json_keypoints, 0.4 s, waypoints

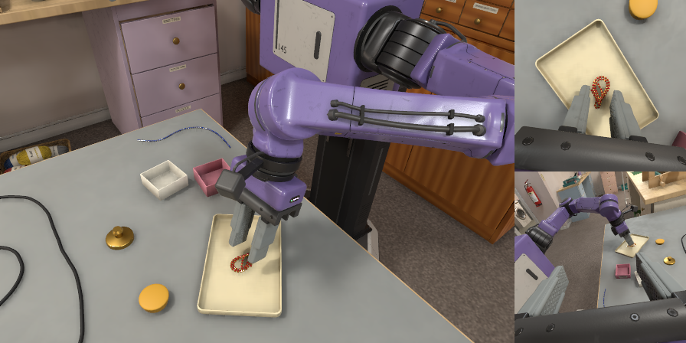R 448 -67 293, -21 93 -29, 98 19 -11, 94. L 474 344 36, 30 6 -95, 20 -98 0, 30. Camera 651 631 455, -42 -64 -64, -84 54 1
{"right": {"points": [473.5, -179.5, 327.3, 392.1, -78.2, 299.4, 503.3, -56.6, 286.5]}, "left": {"points": [438.9, 337.1, 150.4, 479.3, 319.3, 36.0, 469.5, 368.2, 35.9]}}

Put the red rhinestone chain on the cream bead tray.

{"right": {"points": [473.2, -179.6, 327.4, 391.8, -78.4, 299.6, 503.0, -56.8, 286.6]}, "left": {"points": [409.0, 329.3, 219.3, 449.4, 311.5, 105.0, 439.7, 360.4, 104.8]}}
